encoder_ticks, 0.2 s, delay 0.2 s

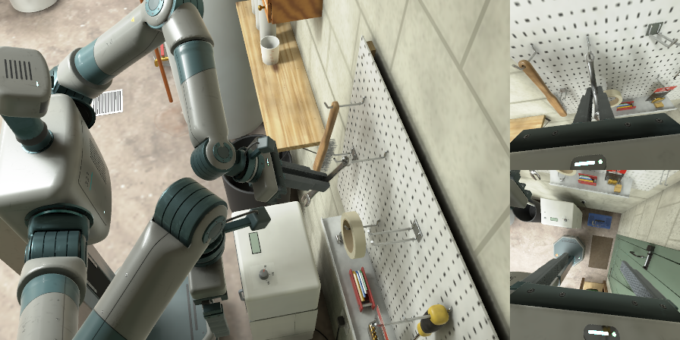R joints 163 59 -122 102 -49 116 -139, 398 -422 532, 0 0 -100, 0 -100 0, 128. L joints 131 -9 -107 95 -107 76 108, 642 -184 422, 83 -1 -55, -1 -100 1, 13. Torso joints 885. Camera 453 -726 1308, 5 56 -83, 98 -17 -5
3908,2723,655,3205,1487,3364,470,128,3543,1949,832,3125,833,2917,3273,13,885

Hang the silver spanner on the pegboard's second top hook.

3907,2724,655,3207,1487,3363,471,128,3540,1909,749,3173,669,2939,3416,0,886
